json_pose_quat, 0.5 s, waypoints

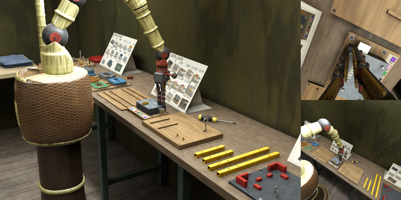R 592 -15 71, 0 0 -100, -74 -67 0, 7. Base. Camera -19 -1983 801, 25 91 -33, 96 -27 -1
{"arm": {"position": [0.592, -0.015, 0.071], "rotation": [0.000, -0.914, 0.405, -0.001], "gripper": 0.007}, "base": [0.000, 0.000, 0.000]}

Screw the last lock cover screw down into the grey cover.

{"arm": {"position": [0.598, -0.015, 0.070], "rotation": [-0.001, -0.518, 0.855, 0.000], "gripper": 0.000}}
